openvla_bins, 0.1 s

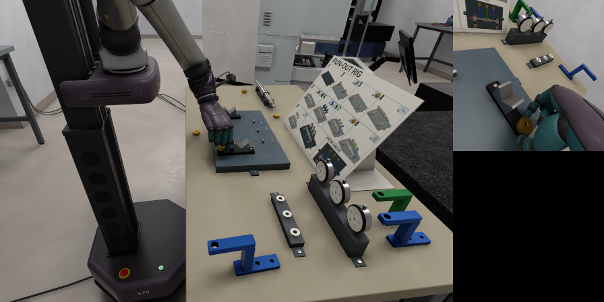R -14 -16 788, -2 83 56, 54 48 -69, 17, tips 13 24 125, 18 68 126, 7 43 70, -10 41 63, -22 40 57. Base. Camera 1331, 4 -84 -55

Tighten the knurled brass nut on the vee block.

128 128 128 128 128 128 20 126 131 128 130 126 128 128 128 128 128 128 128 128 128 128 128 128 128
